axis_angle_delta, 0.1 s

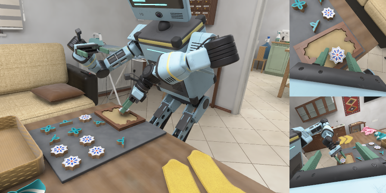R 506 -79 283, -8 99 -7, 100 7 -6, 110. L 470 109 56, 44 -39 -81, -67 -74 -1, 56. Base. Camera 975 820 442, -62 -70 -35, -76 65 6

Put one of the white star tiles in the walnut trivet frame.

right position: 0.0 0.0 0.0
left position: 0.0 0.1 -0.2; rotation: 0.00 0.00 -1.00 0.5; gripper: 5.3
base: 0.0 0.0 0.0
